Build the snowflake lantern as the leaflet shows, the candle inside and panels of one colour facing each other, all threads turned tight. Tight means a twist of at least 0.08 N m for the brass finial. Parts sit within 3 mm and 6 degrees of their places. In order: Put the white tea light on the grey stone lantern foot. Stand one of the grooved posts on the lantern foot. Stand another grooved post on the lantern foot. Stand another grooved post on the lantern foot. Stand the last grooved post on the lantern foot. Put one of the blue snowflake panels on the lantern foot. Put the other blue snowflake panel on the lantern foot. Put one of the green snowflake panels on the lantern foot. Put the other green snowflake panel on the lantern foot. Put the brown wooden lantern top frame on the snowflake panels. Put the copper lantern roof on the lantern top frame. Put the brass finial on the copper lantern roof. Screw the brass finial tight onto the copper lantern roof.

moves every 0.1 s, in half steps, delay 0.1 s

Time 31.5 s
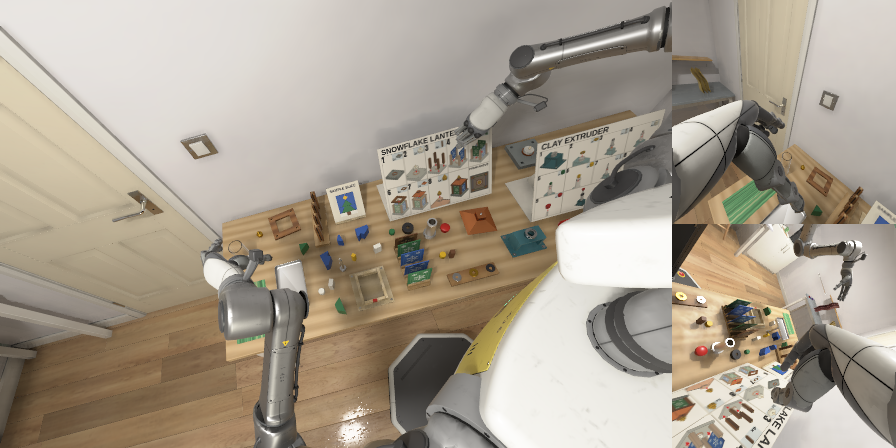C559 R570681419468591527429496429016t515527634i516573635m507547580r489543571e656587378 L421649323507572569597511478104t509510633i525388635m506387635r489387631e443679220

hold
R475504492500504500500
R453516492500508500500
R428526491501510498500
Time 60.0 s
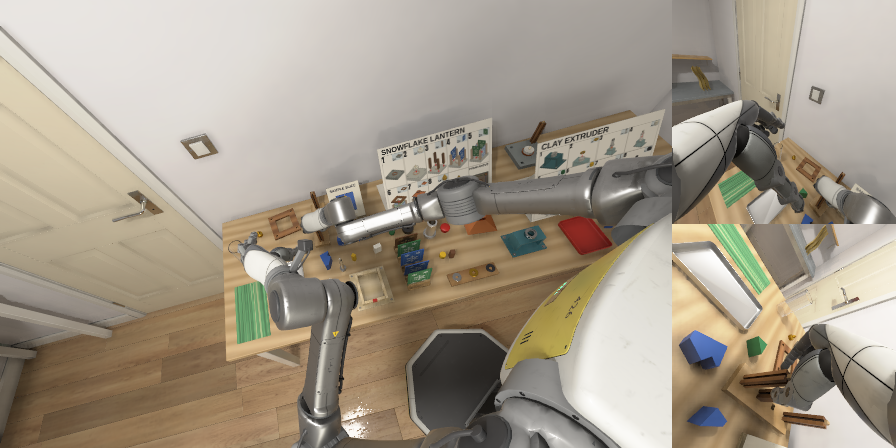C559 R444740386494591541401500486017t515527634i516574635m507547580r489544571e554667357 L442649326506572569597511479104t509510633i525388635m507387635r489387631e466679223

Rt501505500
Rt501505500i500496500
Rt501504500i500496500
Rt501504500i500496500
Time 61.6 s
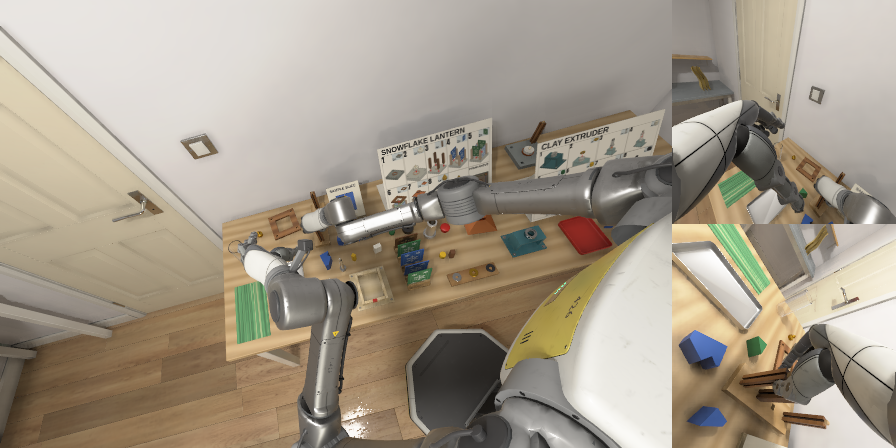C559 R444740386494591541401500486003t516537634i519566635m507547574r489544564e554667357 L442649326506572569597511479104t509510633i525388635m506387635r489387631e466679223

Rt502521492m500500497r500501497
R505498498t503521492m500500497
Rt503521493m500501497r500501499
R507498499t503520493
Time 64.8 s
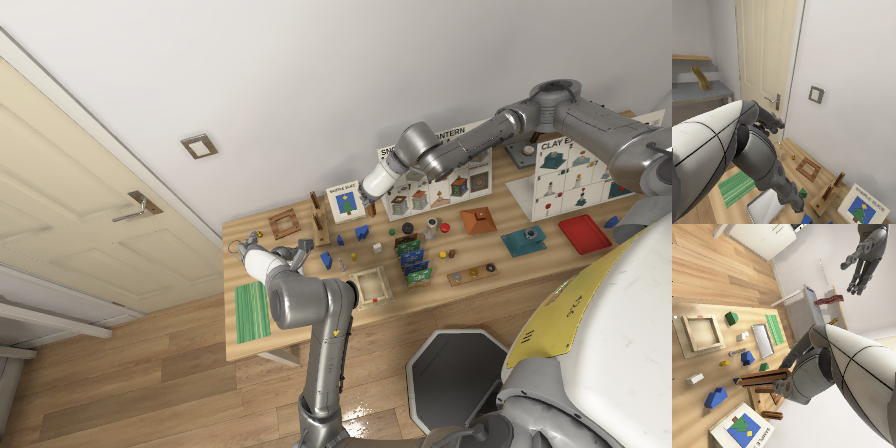C559 R496686377472591531425500434003t516538634i519566635m507548568r489546561e611642402 L442649326506572569597511479104t509510633i525388635m507387635r489387631e466679223

Rt506521492
Rt506521492
Rt506521493
Rt506521492
Rt506521492 B500495496
Rt506521492 B500486489
Rt506521492 B499476481
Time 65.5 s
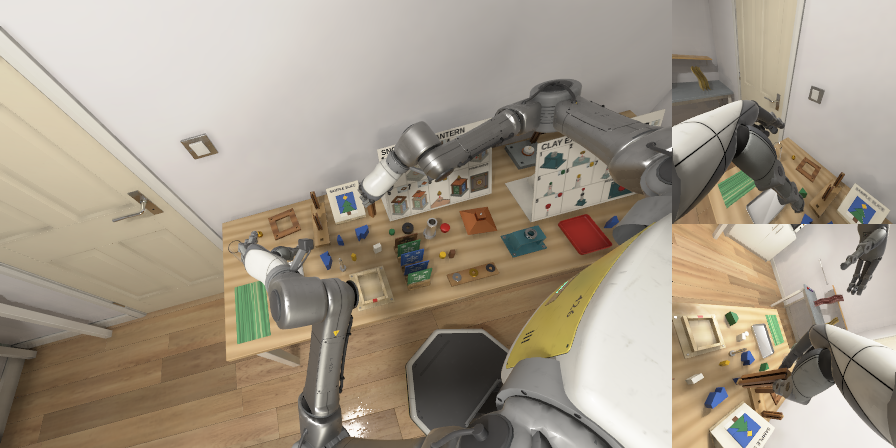C559 R496686378473591531425500434003t516538634i519566635m507548568r489546561e612642403 L443649327507572569597511479104t509510633i525388635m506387635r489387631e466679224

Rt506521492 B498466474
Rt507521492 B497457467
Rt507521492 B497449461
Rt507521492 B497443455
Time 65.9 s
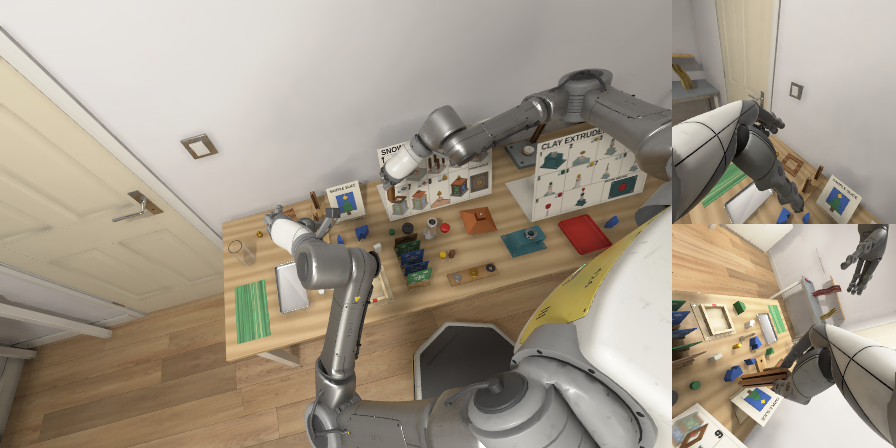C559 R516686393475591533420500440003t516538634i519566635m507548568r489546561e634642409 L459649347512572568595511472104t509510633i525388635m506387635r489387631e475679242

Rt507521492i501480493 B496438451
R501498498t507521492 B495434448
Rt507521492 B495431446
Rt507520493 B495431445
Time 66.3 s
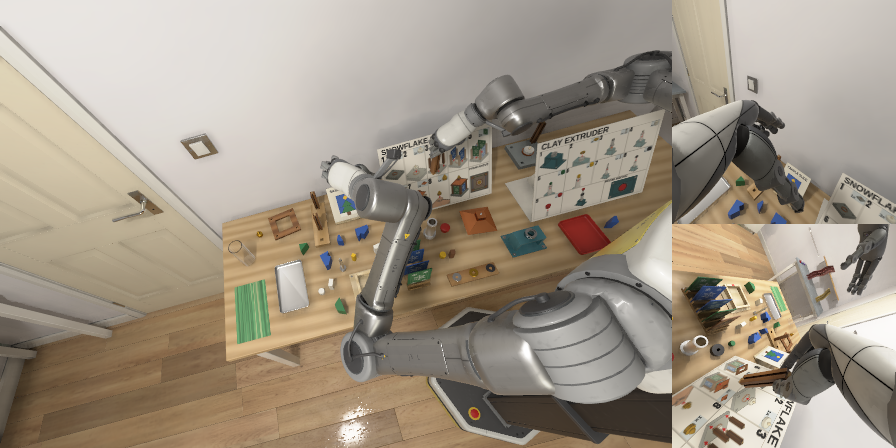C559 R556686418480591536412500452003t517538634i517566635m507548568r489546561e675642418 L493650380522572566590511458104t509510633i525388635m507387635r489387631e494679274

Rt507520492 B495431445
Rt507520492 B495434448
Rt507520492 B496438451
Rt507519493 B496444456
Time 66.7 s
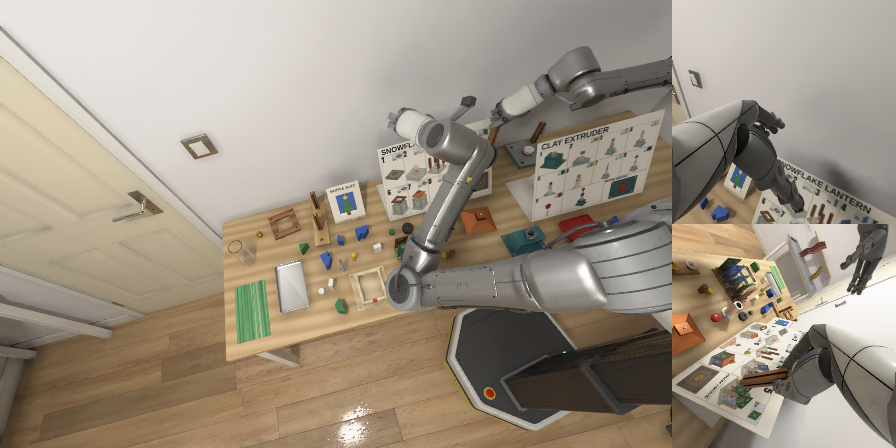C559 R612686442486591539405499468003t517539634i516567636m507548568r489546561e733642419 L544649415533573561581511443104t509510633i525388635m507387635r489387631e528679314

Rt507519493 B497450461
Rt507519493 B497458467
Rt507519493 B498467474
Rt506519493 B499477481
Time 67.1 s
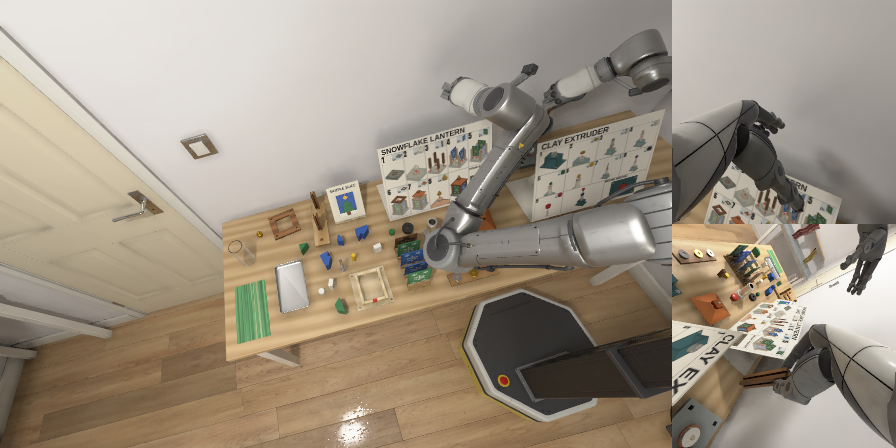C559 R648686450491591541402499479003t517539634i516567636m507548568r489546561e763642415 L577649432539573557575511434104t509510633i525388635m507387635r489387631e548679331

Rt506519493 B500487490
Rt506519493
Rt506519493i504479492
Rt506519493
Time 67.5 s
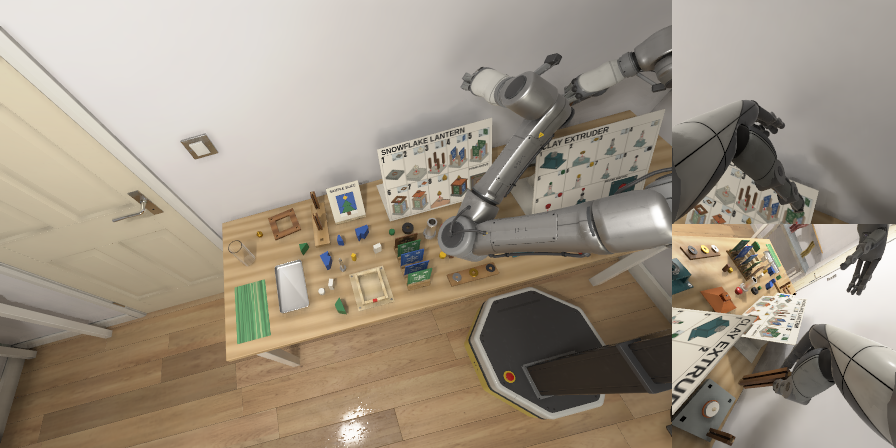C559 R656686452492591541402499482003t517539634i516567636m507548568r489546561e768642415 L585649435540572556573511433104t509510633i525388635m507387635r489387631e552679334

Rt506519493
Rt506519493
Rt506519493
Rt506519493
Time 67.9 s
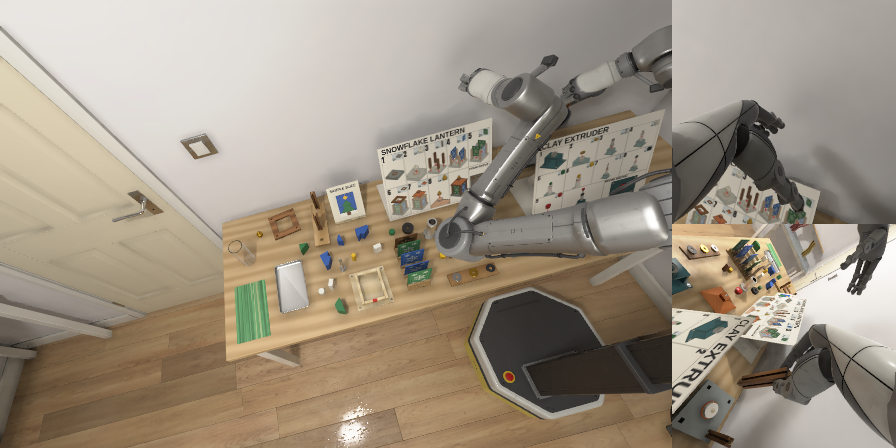C559 R656686452492591541402500482003t517539634i518567636m507548568r489546561e769642414 L584649435541572556573511432104t509510633i525388635m507387635r489387631e552679334

Rt506519493
Rt506519493
Rt506519493
R501500498t506519493
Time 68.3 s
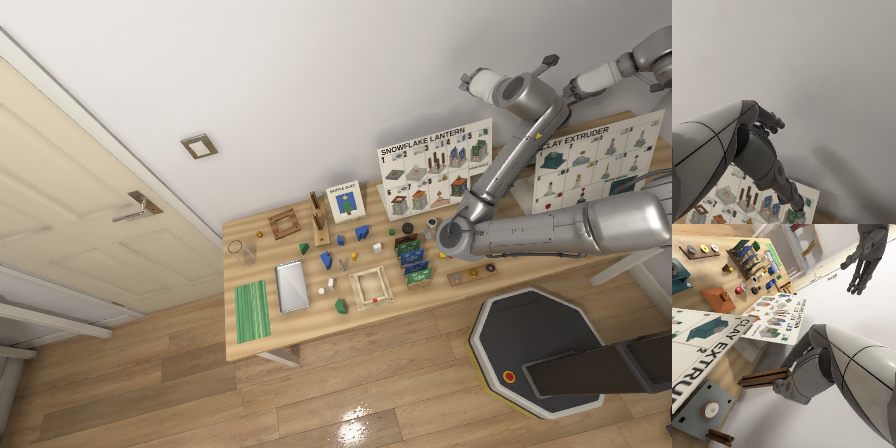C559 R656686452492591541402500482003t517539634i518567636m507548568r489546561e768642414 L584649435541572556573511433104t509510633i525388635m506387635r489387631e552679334

R499514511t506519493
R495530524499502502500t506519493
R489550539500502504500t506519493
R487564552500502504500t506519493
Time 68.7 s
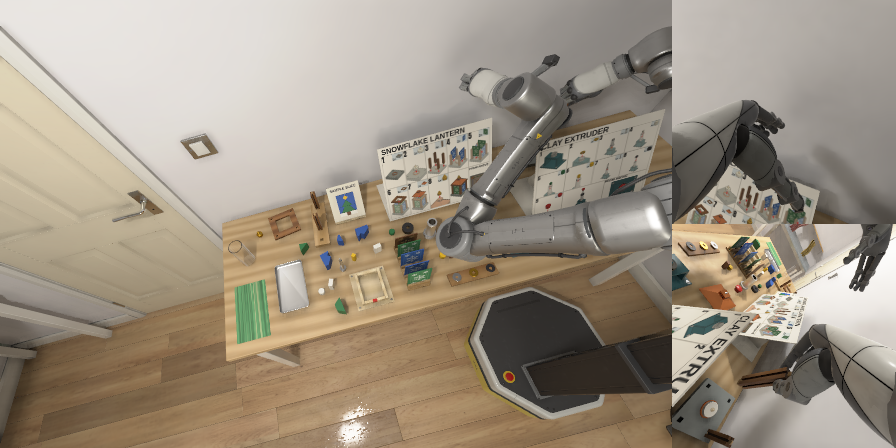C559 R655689454492591541402499482003t517539634i518567636m507548568r489546561e767643415 L584649435541572556573511433104t509510633i525388635m506387635r489387631e552679334

R486570555500504504500t506519493
R486572558t506519493
R486574560503502504500t507519493i503478492
R486572560502502505500t507519493
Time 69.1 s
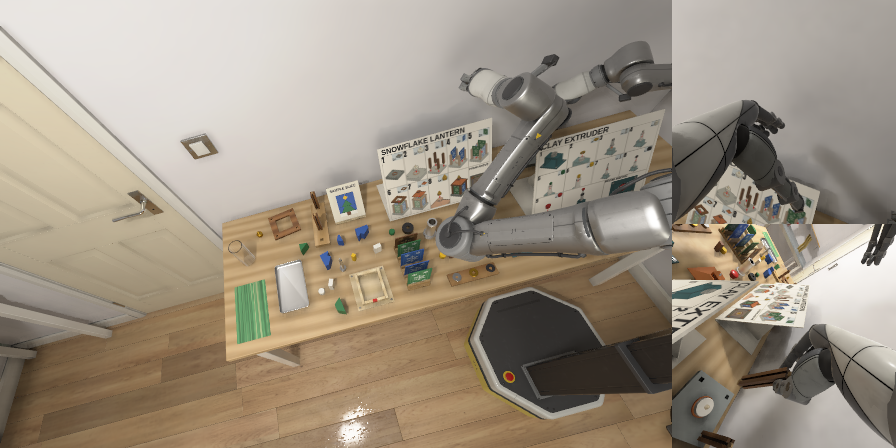C559 R652707468490591540401496484003t517539634i518567636m507548568r489546561e758650415 L584649435541572556573511433104t509510633i525388635m507387635r489387631e552679334

R486576554502504505500t506519493
R487580547t506519493
R492580530501502503500t506519493
R497570514t506519493
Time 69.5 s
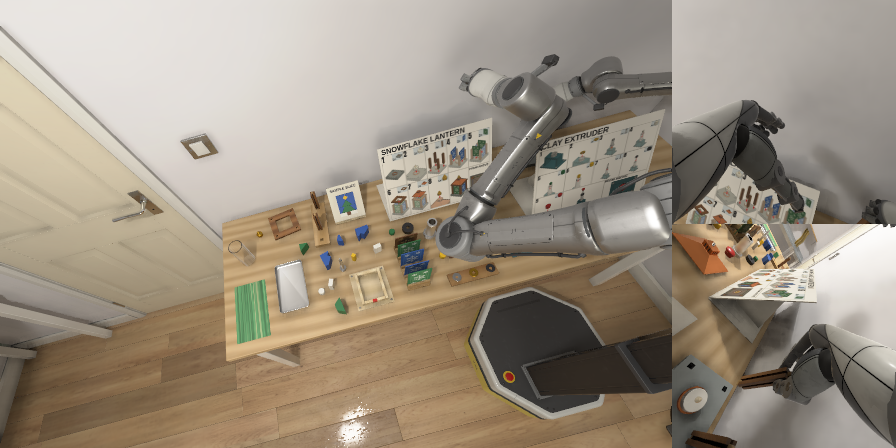C559 R649722479488591540401494486003t517539634i518566636m507548568r489546561e749654416 L584649435540572556573511433104t509510633i525388635m506387635r489387631e552679334

R502556501t506519493
R502540496t507519493
R502518496t507519493
R501504498t507519493
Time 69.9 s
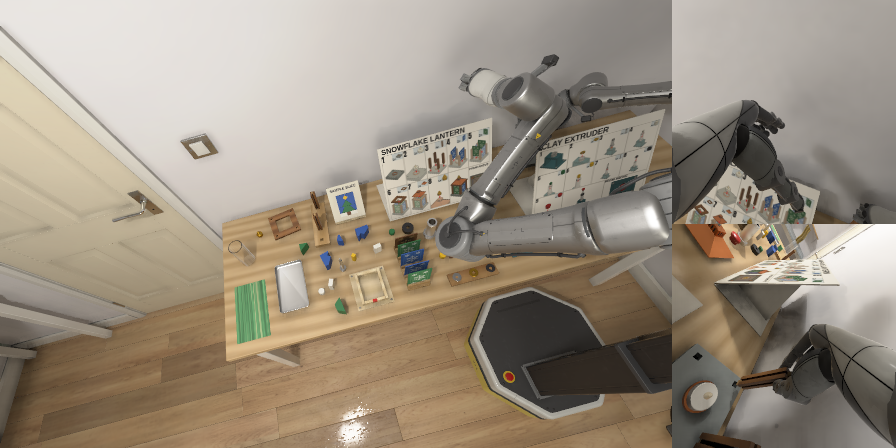C559 R648734481488591540401493486003t517539634i518566636m507548568r489546561e743659415 L584649435541572556573511433104t509510633i525388635m506387635r489387631e552679334

Rt507519493
Rt507519493
Rt507519493
R502500496t507519493
R502502496501502503500t507519493
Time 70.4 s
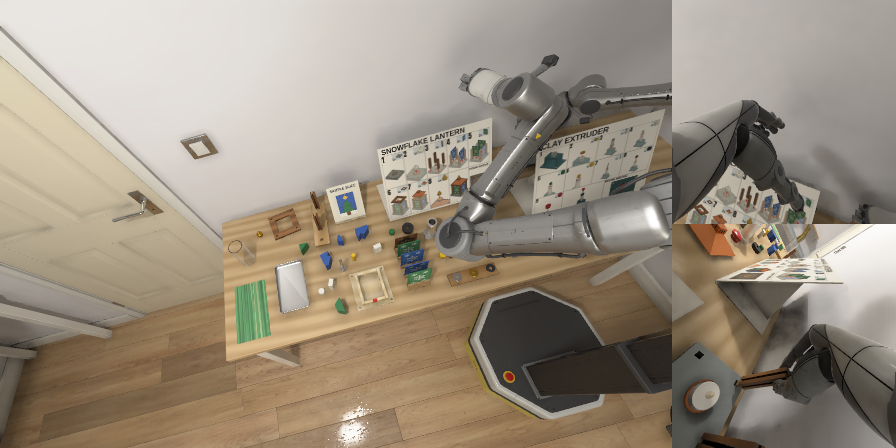C559 R648735481488591541401493486003t517539634i518566636m507548568r489546561e743659415 L584649435541572556573511433104t509510633i525388635m506387635r489387631e552679334

Rt507519493
Rt507519493
Rt507519493
Rt507519493i502478491
Rt507519493
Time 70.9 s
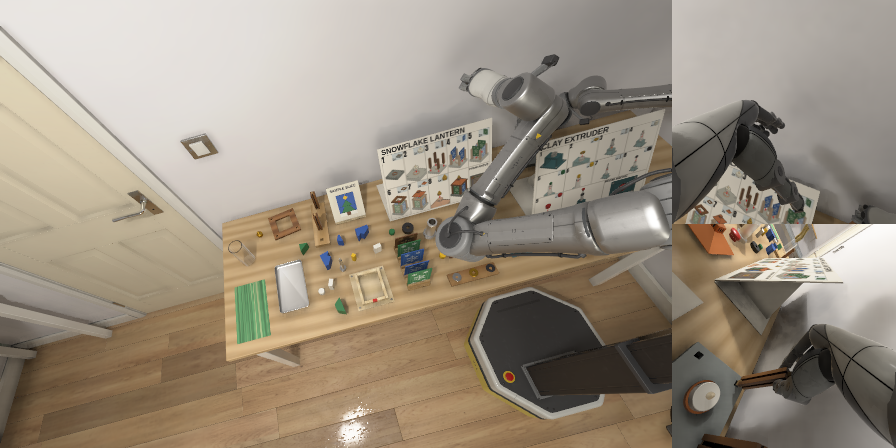C559 R648736481487590541401492487003t517539634i518566636m507548568r489546561e743660414 L584649435541572556573511433104t509510633i525388635m507387635r489387631e552679334

R502504496t507519493
R502510496t508519493i504479492
R501508498t508519493
R501506498t507519493
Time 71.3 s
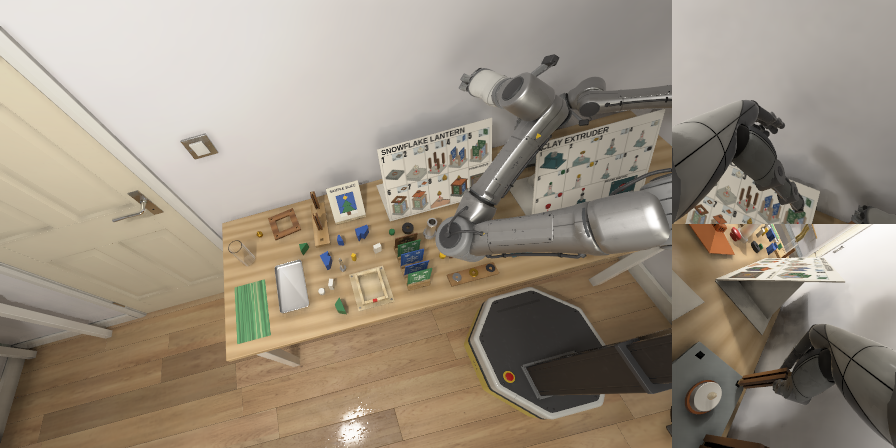C559 R648737481487590541401492487003t517538634i517566635m507548568r489546561e743660414 L584649435541572556573511433104t509510633i525388635m506387635r489387631e552679334

Rt507519493
Rt508519493
Rt508519493
Rt508519493
R504504496t508519493
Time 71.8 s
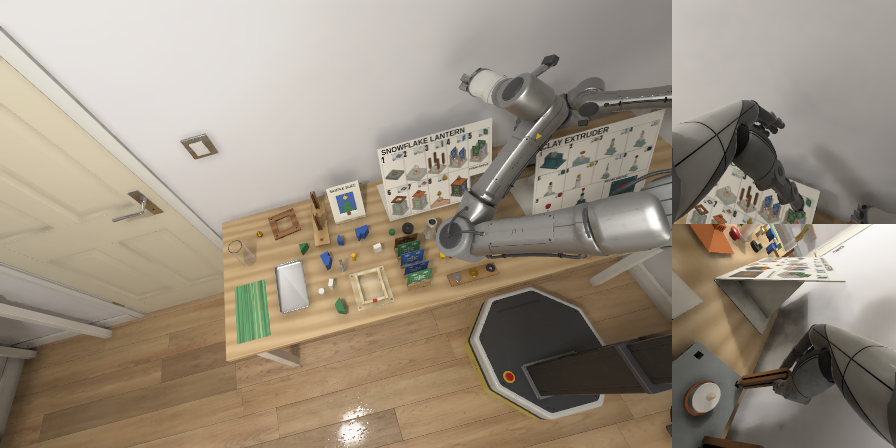C559 R648737481487590541401491487003t517538634i517566635m507548568r489546561e742660414 L584649435541572556573511433104t509510633i525388635m506387635r489387631e552679334

R504502496t508519494
R504498497t508519494
R504496497t508519494
R504494497t508519493
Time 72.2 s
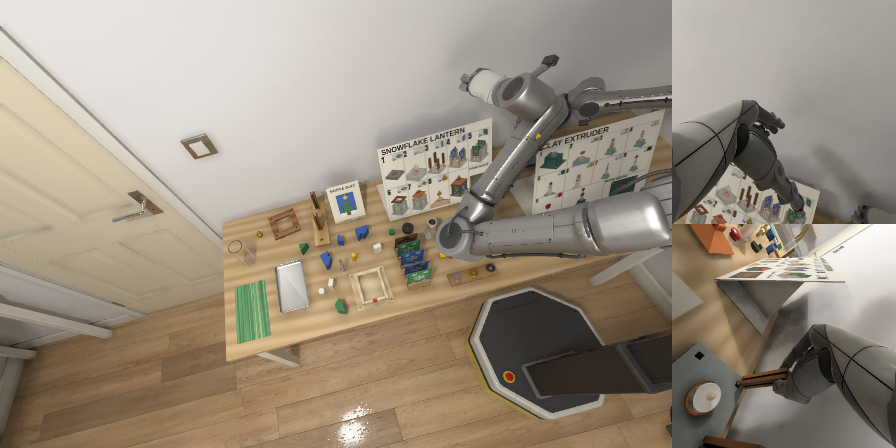C559 R648737481487590541401492487003t516538634i518566635m507548568r489546561e742660414 L584649435541572556573511433104t509510633i525388635m507387635r489387631e552679334

R504494497500498500500t508519493
Rt508519493
Rt508519493
Rt508519493
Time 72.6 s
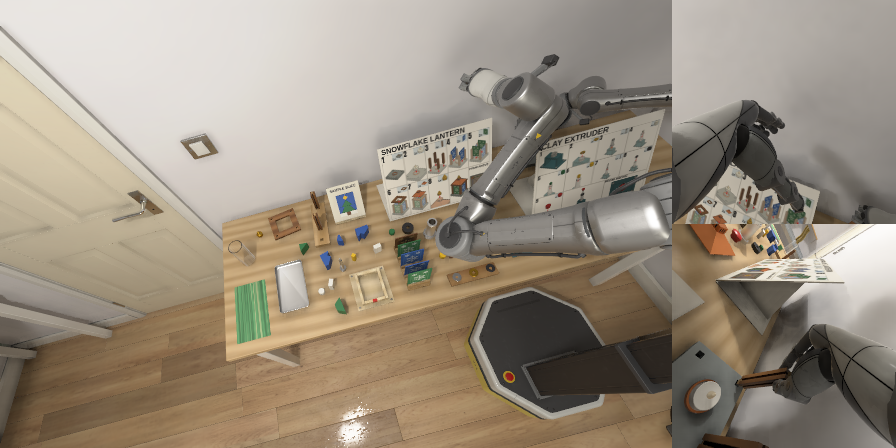C559 R648736481487590541401492486003t517538634i518566635m507548568r489546561e743660414 L584649435541572556573511433104t509510633i525388635m506387635r489387631e552679334

Rt508519493
Rt508519493
R499498497501500498500t508519493
Rt508519493
R499496497502502496500t508519493
R502496496502504496500t508519493
